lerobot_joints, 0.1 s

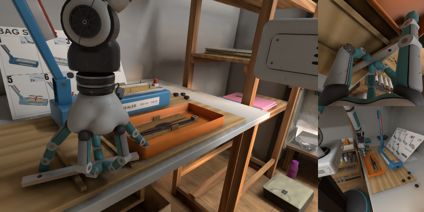R joints -54 43 114 0 24 -113, 336 374 26, 0 -1 -100, -97 23 0, 13, tips 0 -15 132, 103 -33 138, 7 13 132, -7 13 133, -95 -31 142. Torso joints 785. Base. Camera 33 494 264, 72 -61 -33, -63 -78 6
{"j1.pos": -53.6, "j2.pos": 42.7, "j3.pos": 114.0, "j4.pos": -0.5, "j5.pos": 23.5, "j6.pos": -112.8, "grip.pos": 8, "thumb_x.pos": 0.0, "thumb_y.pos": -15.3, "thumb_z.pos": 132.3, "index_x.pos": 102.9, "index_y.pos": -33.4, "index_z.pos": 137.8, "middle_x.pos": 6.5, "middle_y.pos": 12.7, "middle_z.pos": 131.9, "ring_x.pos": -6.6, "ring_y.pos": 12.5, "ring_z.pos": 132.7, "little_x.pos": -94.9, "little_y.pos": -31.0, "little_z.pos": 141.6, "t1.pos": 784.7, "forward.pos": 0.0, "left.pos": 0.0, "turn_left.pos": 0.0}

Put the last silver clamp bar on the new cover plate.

{"j1.pos": -53.2, "j2.pos": 39.2, "j3.pos": 115.4, "j4.pos": 0.1, "j5.pos": 25.4, "j6.pos": -107.1, "grip.pos": 0, "thumb_x.pos": 0.0, "thumb_y.pos": -0.2, "thumb_z.pos": 119.6, "index_x.pos": 100.2, "index_y.pos": -32.3, "index_z.pos": 140.1, "middle_x.pos": 3.0, "middle_y.pos": -0.7, "middle_z.pos": 121.8, "ring_x.pos": -1.3, "ring_y.pos": -1.8, "ring_z.pos": 121.6, "little_x.pos": -90.6, "little_y.pos": -29.3, "little_z.pos": 144.7, "t1.pos": 784.8, "forward.pos": 0.0, "left.pos": 0.2, "turn_left.pos": 0.0}
